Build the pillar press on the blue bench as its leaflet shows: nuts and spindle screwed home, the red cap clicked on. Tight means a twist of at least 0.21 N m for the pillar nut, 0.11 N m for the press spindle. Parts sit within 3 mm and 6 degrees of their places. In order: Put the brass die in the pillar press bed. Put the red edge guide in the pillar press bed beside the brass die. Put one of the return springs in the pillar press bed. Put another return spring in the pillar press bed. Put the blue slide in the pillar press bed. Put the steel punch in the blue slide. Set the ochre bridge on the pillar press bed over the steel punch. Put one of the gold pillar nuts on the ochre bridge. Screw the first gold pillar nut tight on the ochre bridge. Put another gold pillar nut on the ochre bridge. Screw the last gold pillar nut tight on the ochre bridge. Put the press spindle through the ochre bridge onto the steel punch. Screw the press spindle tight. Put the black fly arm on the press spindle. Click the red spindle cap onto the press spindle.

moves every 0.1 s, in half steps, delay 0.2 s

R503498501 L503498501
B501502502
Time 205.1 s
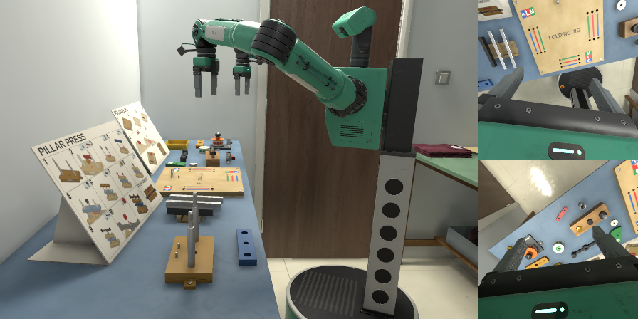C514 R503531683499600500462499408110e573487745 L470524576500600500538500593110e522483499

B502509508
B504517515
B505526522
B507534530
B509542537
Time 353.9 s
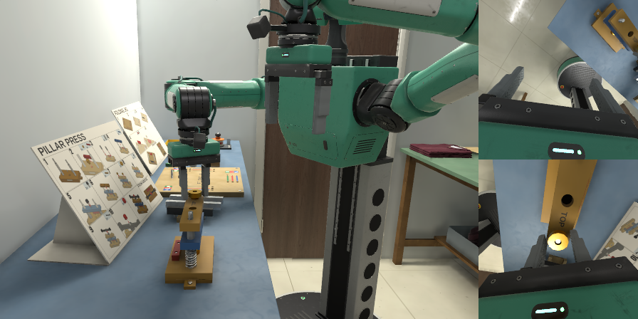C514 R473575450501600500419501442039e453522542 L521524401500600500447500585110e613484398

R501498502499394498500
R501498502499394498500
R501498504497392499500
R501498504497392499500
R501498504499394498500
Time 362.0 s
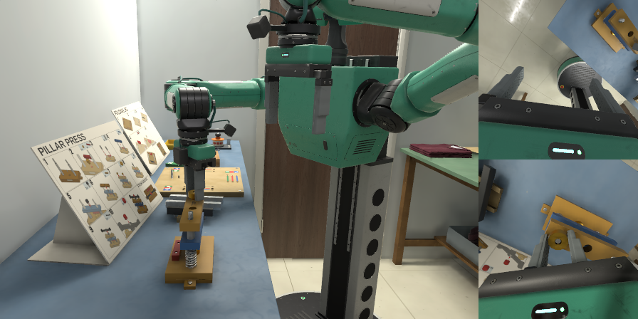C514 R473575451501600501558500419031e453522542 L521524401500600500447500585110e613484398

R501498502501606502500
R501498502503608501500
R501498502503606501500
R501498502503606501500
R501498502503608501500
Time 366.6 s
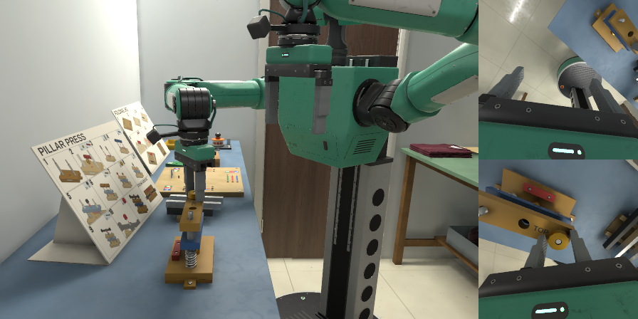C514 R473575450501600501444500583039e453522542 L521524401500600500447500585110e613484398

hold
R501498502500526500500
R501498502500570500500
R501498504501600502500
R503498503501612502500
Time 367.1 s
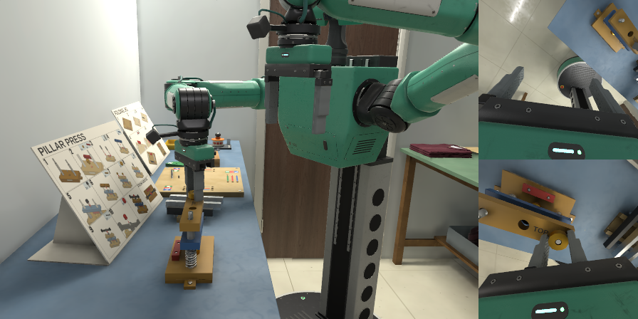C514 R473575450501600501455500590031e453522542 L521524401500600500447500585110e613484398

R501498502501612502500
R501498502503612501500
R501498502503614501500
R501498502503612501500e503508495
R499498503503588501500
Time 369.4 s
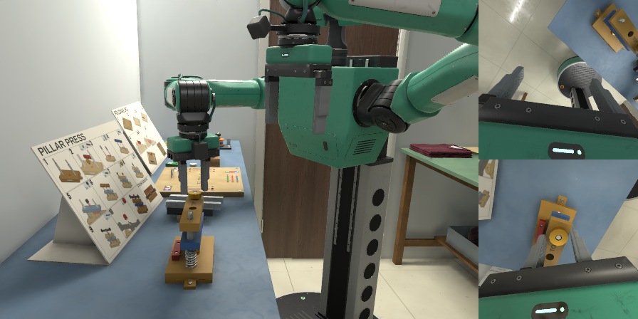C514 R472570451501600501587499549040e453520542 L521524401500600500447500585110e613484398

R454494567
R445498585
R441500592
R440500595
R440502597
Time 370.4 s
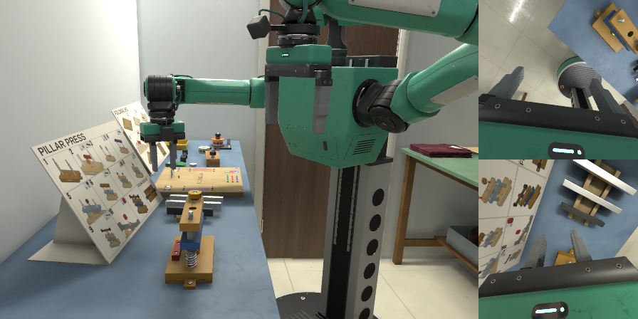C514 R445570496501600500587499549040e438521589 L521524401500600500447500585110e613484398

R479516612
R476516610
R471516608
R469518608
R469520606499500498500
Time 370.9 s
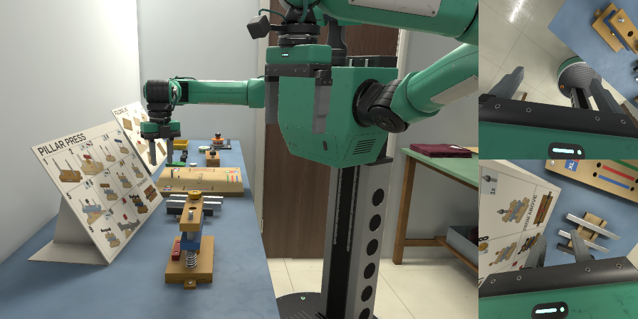C514 R438574525500600500587500549040e440524618 L521524401500600500447500585110e613484398

R469520602e534502594
R472520591
R477518572
R486518548
R491514526
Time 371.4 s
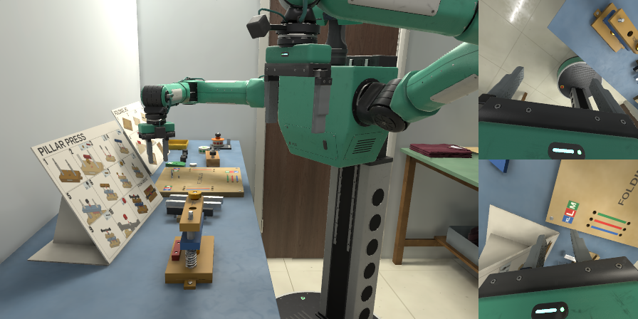C514 R430580549501600499587499549040e447525639 L521524401500600500447500585110e613484398

R497506511
R501500504
hold
hold
hold
hold
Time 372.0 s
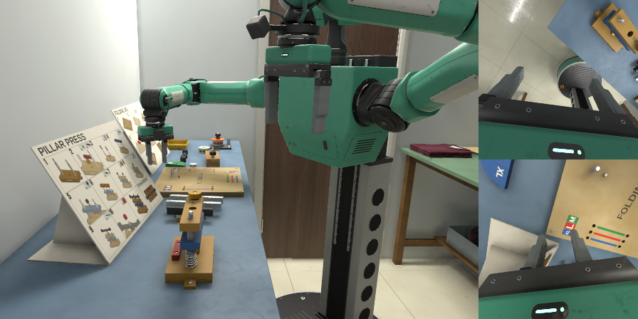C514 R428582554501600500587499549040e450526645 L520524401500600500447500585110e613484398

R502498499
R504498499
hold
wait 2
B500498497
B499494490
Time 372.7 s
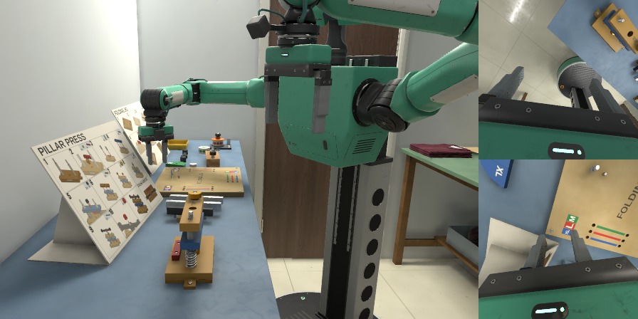C514 R429582554501600500587499549040e450526645 L520524401500600500447500585110e613484398

B498488479
B497481467
B496475456
B494469447
B493465439
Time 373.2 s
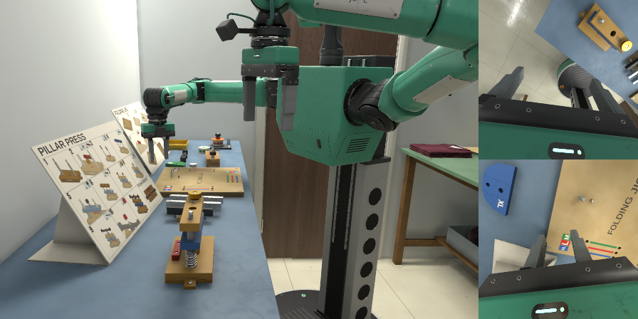C514 R427582576501600500591499540040e457526665 L503524415500600500455499589110e595484403

B492461432
B492458427
B491456424
B491456421
B491456421
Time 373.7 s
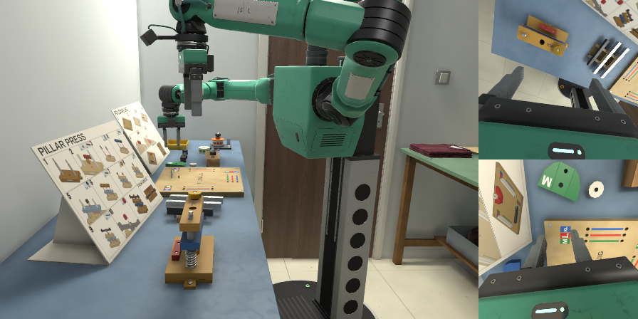C514 R430582630501600500598499518040e477526704 L468524456500600500477500597110e560484420

B491457424
B491459428
B492462432
B494465439
B495470448
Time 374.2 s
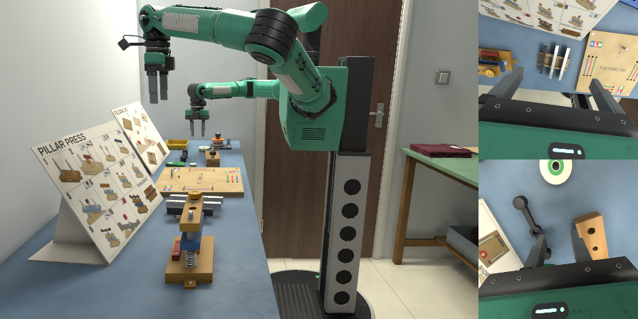C514 R455582699501600499599499487040e527526759 L438524522500600500508500600110e510484464

B496476458
B497482468
B498488480
B499495491
hold
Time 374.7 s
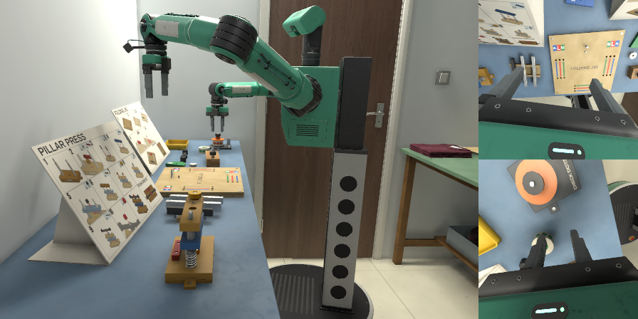C514 R474582728500600499596499473040e553526777 L431524555500600500522500598110e494484487

hold
hold
hold
hold
hold
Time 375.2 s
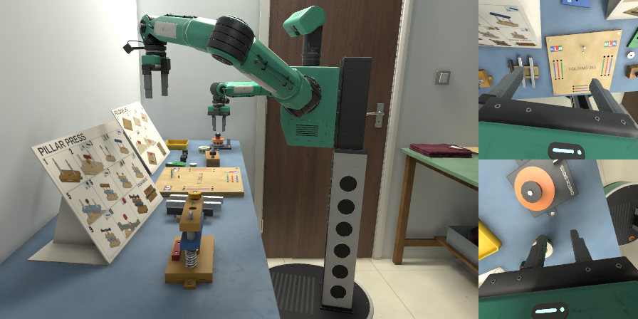C514 R474582728501600499596499473040e554526777 L431524555500600500523500597110e494484488

hold
L494502502500500500460
L487506506500500500460
L475520512500500500460
L462536518500500500469
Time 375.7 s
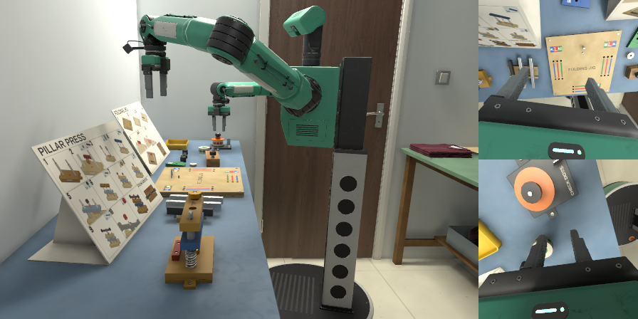C514 R474582728501600499596499473040e554526777 L429525556500600500522500597074e493484488

L447552523501500502500
L437564526501500504500e456508539
L433572527502500506500e456510541
L433574527502500508500
L433574526501500510500
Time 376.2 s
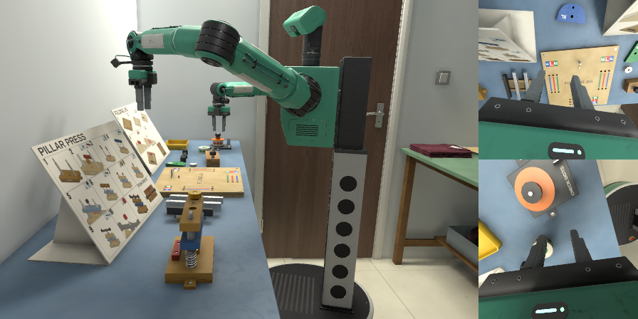C514 R474582728501600499596499473040e554526777 L414540562498600501522500597043e482486497

L433574526501500510500
L433576526503500510500
L433576526503500510500e458530547
L434572525501500510500e459530551
L440570529501500510500e460534553
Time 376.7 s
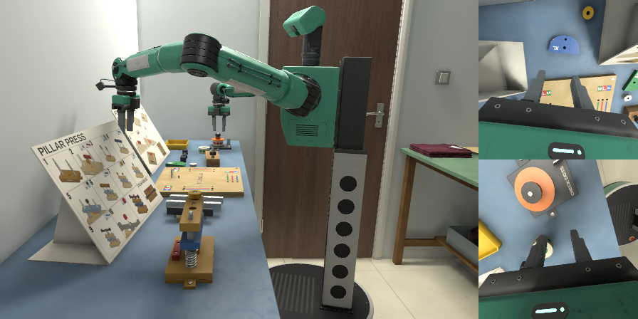C514 R474582728501600499596499473040e554526777 L395561570491600502522500597043e471493508

L445572538503500510500e461540554
L446572547503500510500e459542563
L447572550503500510500
L448570548501500510500
L458562540501500508500
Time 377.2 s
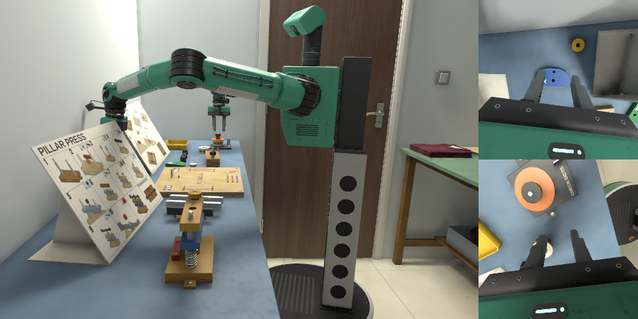C514 R474582728501600499596499473040e554526777 L379581581484599504522500597043e460504524

L469550533502500506500
L481534519
L492520507
L499508503
hold
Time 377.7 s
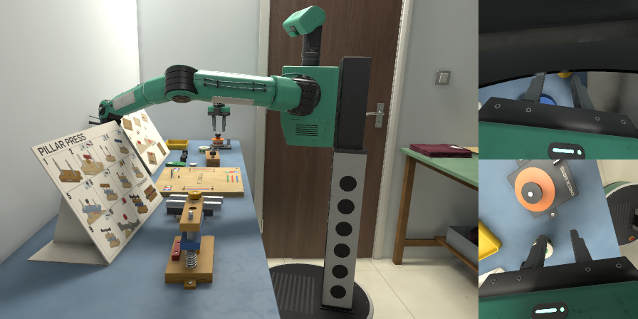C514 R474582728501600499596499473040e554526777 L371593588481598504522500597043e456512534

hold
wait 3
L503496497
hold
hold
L504498499
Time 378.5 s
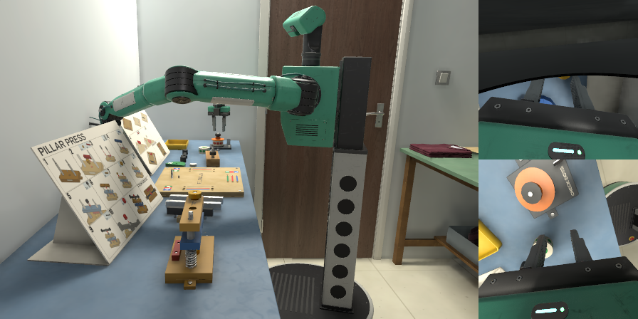C514 R474582728501600499596499473040e554526777 L371594588480598505522500597043e456513534

hold
L502498499
L501504504e497502516
L503512510501500502500
L503524516
L504538518
L503544510
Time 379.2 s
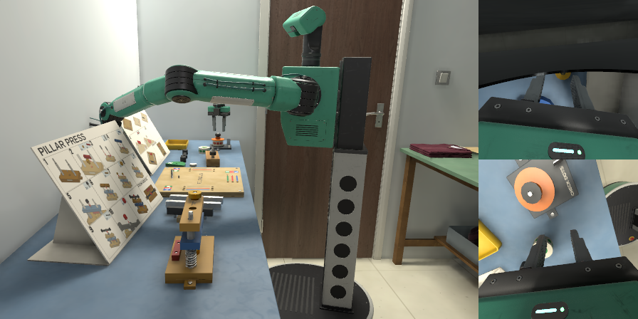C514 R474582728501600499596499473040e554526777 L371596590479598505522500597043e455514536

L501538502
L502528499
L504518499
L504508499
hold
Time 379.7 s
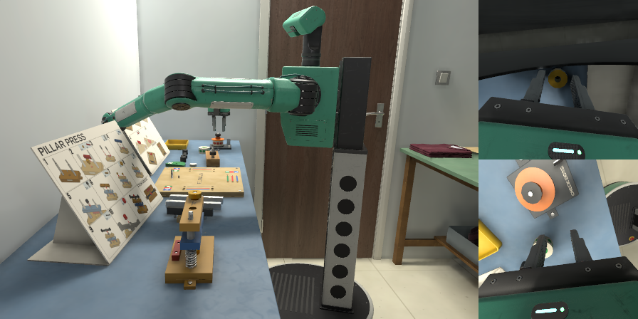C514 R474582728501600499596499473040e554526777 L371606592480598505522500597043e454520538

hold
L501498497500500500460
L501498497500500500460
L502498499500500500463
hold
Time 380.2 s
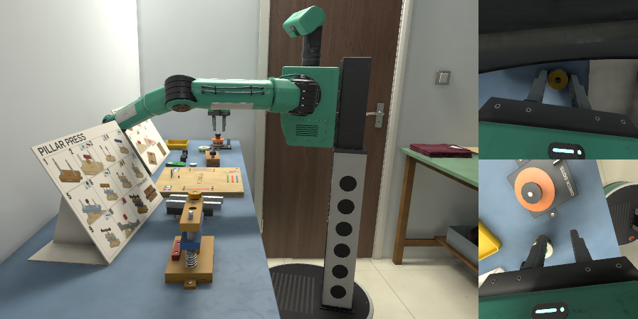C514 R474582728501600499596499473040e554526777 L371607592480598505522500597031e454520538

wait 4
L501488497
L503474497e501486502
L510452491501496502500e503466491
L522438483500490500500
L539430465500480500500
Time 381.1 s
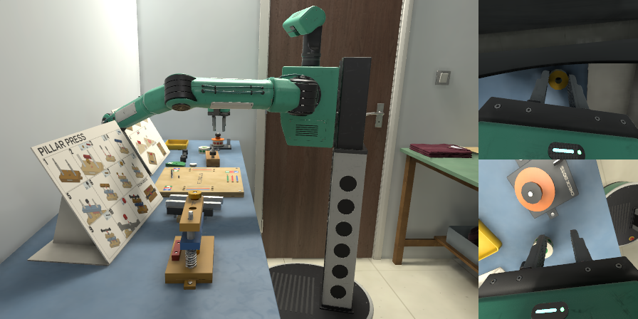C514 R474582728501600499596499473040e554526777 L371603592479598505522500598031e455516537

L555430449500472500500
L568440437499466498500
L576452430501462497500e539472416
L578462427501462497500e542484415
L576468428499462498500e545482425
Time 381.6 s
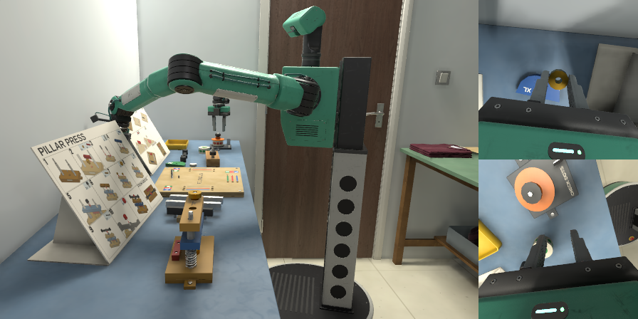C514 R474582728501600499596499473040e554526777 L383588582478598500502500600031e461504522

L574474430499460498500e545496429
L574478430499460498500e548510426
L573482431499460498500
L571482431500460500500
L569484434500462500500
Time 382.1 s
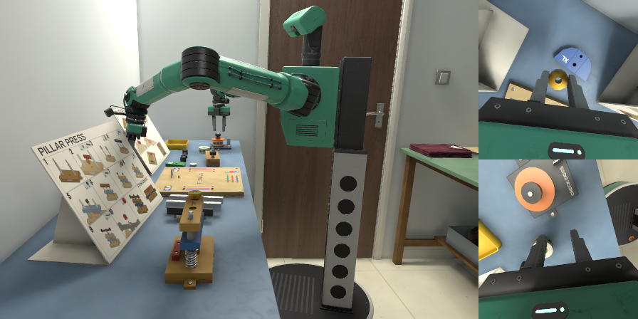C514 R474582728501600499596499473040e554526777 L405579561480598493463499593031e477501496

L567486435499462498500
L565488435499460498500
L565490435499460498500e553530450
L565490433497460499500
L562490432497460499500
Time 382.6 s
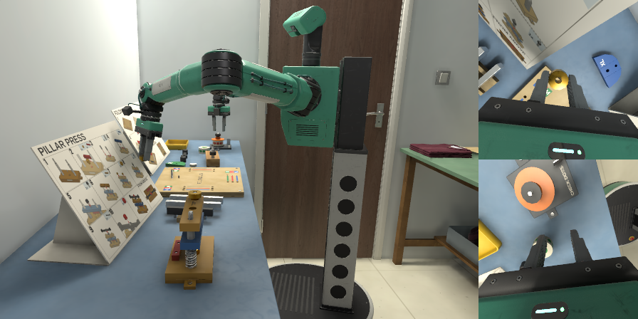C514 R474582728501600499596499473040e554526777 L422576544484598487432499573031e493506480

L560488433499460498500
L559488433499462498500
L556490432500462500500
L554490431500460500500
L550490427499460498500
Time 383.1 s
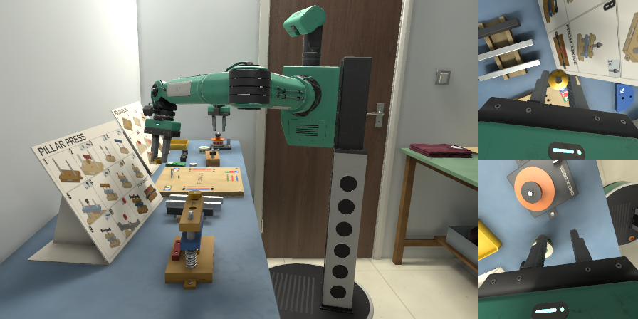C514 R474582728501600499596499473040e554526777 L438573526490598482410499544031e511514468

L547492424497462499500
L541492424497462499500
L538492423500460500500
L533490420500460500500
L531490419500462500500e548540493
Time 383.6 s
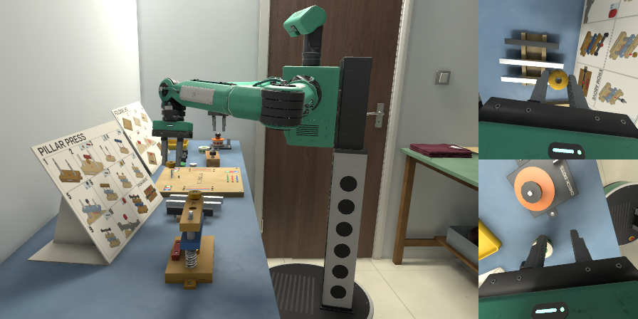C514 R474582728501600499596499473040e553526777 L451571506498598480400500509031e529525462

L530492417497462499500
L528492416498462501500
L527492414500462500500e539510496
L527492414500460500500
L527492412497462499500e529494497
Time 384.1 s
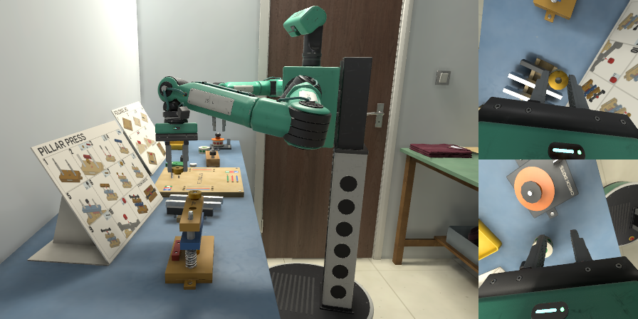C514 R474582728501600499596499473040e553526777 L458569483505598481404500472031e542533460

L526490410497462499500e530486497
L527492407498462501500e530478497
L527492406498462501500e524470497
L528490403498462501500
L527490399498462501500
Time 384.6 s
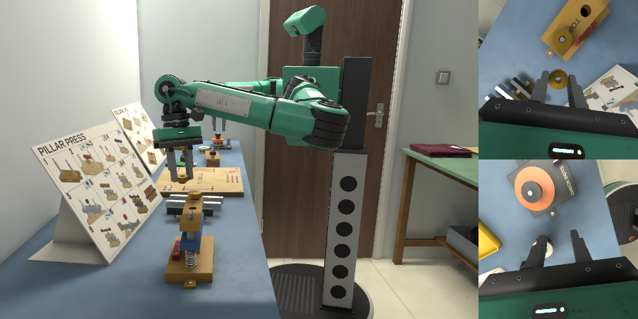C514 R474582728501600499596499473040e553526777 L465568458512598484420500440031e551529459

L526494397500464500500e504484499
L526496402500466500500
L522498416498472501500
L517500434498478501500
L511502457497486499500
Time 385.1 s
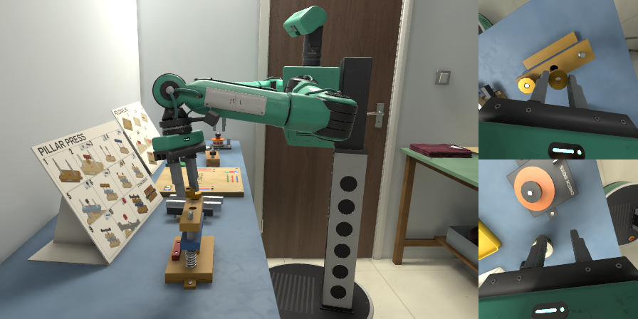C514 R474582728501600499596499473040e553526777 L472567431517598490445501416031e553526459

L507502477497494499500
L503502491498498501500
hold
hold
hold
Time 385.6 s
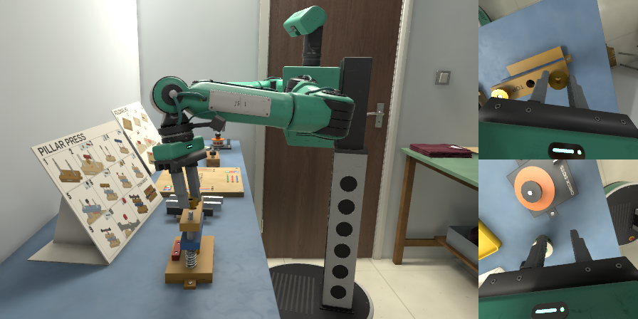C514 R474582728501600499596499473040e553526777 L474568422518598491454500411031e551526459

hold
hold
L502496506
hold
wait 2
L500500500
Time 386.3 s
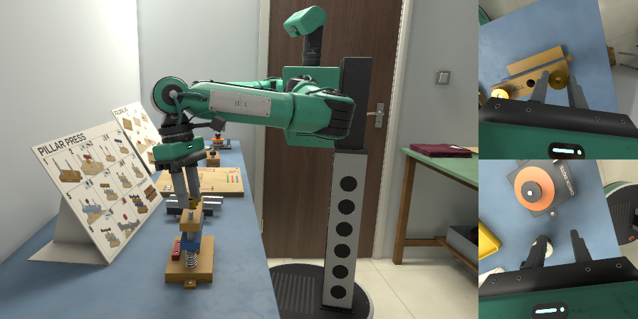C514 R474582728501600499596499473040e553526777 L474568422518598491453500411031e552526459

L500504500
L501506502
L503506501
L503504501
L504502501
L503502501
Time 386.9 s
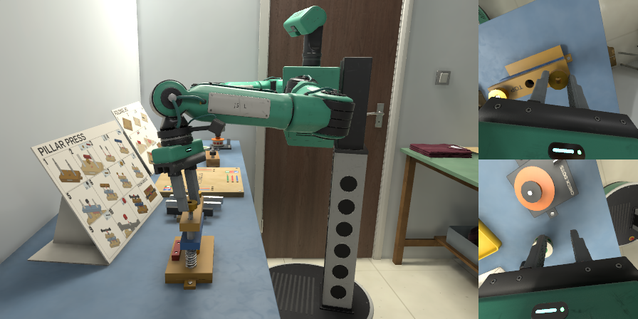C514 R474582728501600499596499473040e553526777 L474570422518598491453500412031e551526459

L503502501
L501502502
hold
hold
hold
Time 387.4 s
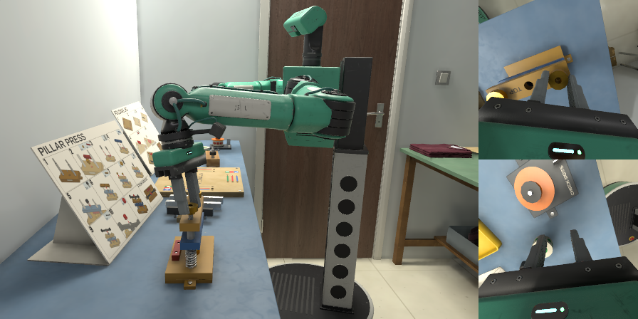C514 R474582728501600499596499473040e553526777 L474571422518598491453500411031e552526459

L501500502
L501504502
L501508502
L501508502
hold
L501500502500500500510
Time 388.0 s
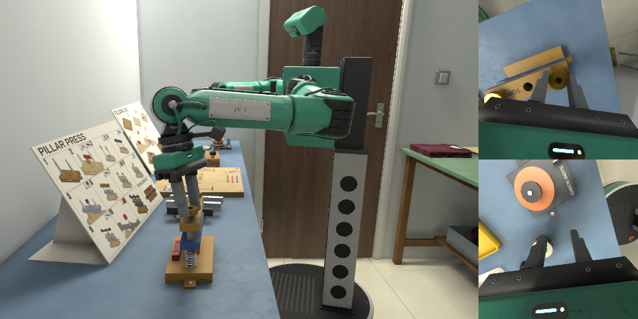C514 R474582728501600499596499473040e553526777 L474573422518598491453500411031e552526459

L501500502500500500509
hold
hold
L504496501501500502500
L503496501502500506500
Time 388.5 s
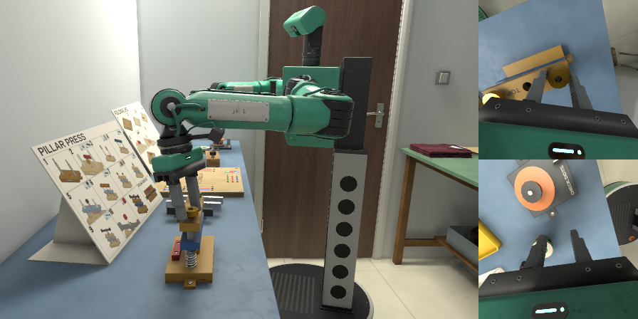C514 R474582728501600499596499473040e553526777 L474574422518598491453500412040e551526459

L503498501506500511500
L503498501510500518500
L503498501511500522500e530520503
L503498501510500520500
L501498502507500515500
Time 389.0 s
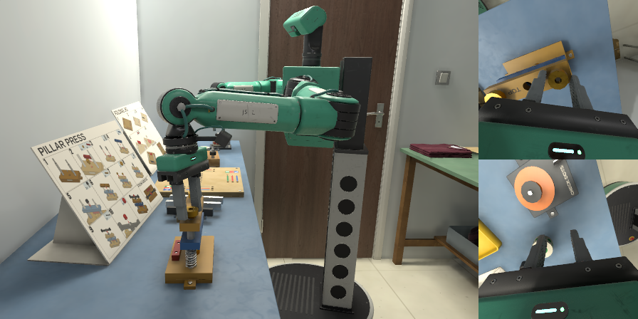C514 R474582728501600499596499473040e553526777 L474574422506600497453500411040e556528459

hold
L503498501501500502500
hold
L503498501500500500460
hold
hold
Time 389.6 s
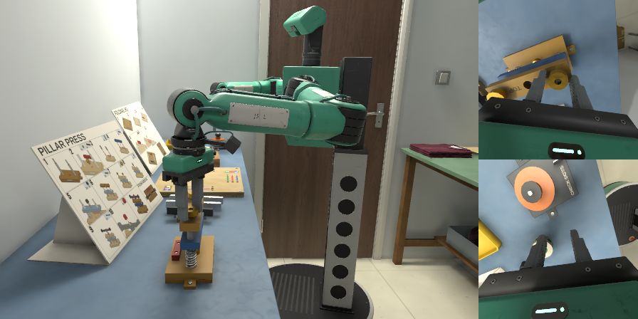C514 R474582728501600499596499473040e553526777 L474574422500600500453500412040e559530459

hold
L502496499500524500500
L502496499501566502500
L502496499501596502500
L502496499500606500500e498500501
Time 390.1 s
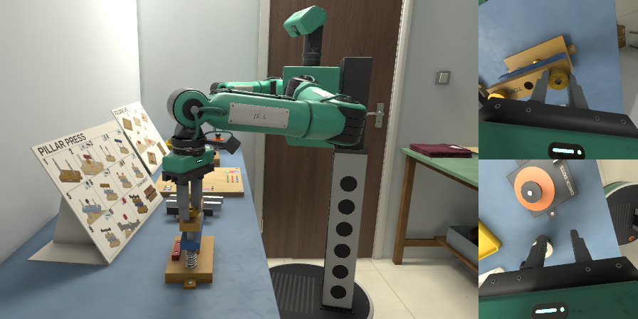C514 R474582728501600499596499473040e553526777 L474574422500600500442500419031e559529459

L502496499500606500500
L502496499500606500500
L502496499500608500500e496498499
L502496499500608500500
L500496500500608500500
